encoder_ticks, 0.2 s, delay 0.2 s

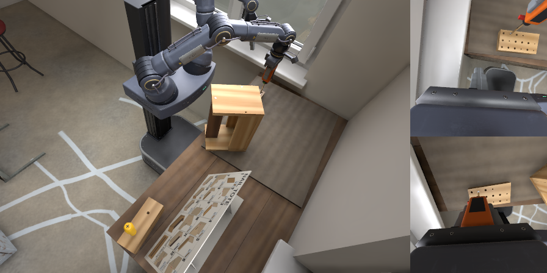R joints -55 73 -7 43 -5 81 54, 424 264 205, 0 0 -100, 0 -100 0, 42. L joints 33 -20 -9 135 -8 36 -36, 254 384 213, 34 2 -94, 8 -100 0, 0. Torso joints 590. Base. Camera 647 -676 970, -26 47 -84, 79 61 9
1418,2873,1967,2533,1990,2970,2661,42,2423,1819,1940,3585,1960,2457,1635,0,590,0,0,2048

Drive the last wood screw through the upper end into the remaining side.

1417,2872,1967,2539,1991,2968,2662,32,2423,1818,1941,3584,1959,2459,1636,0,590,0,0,2048
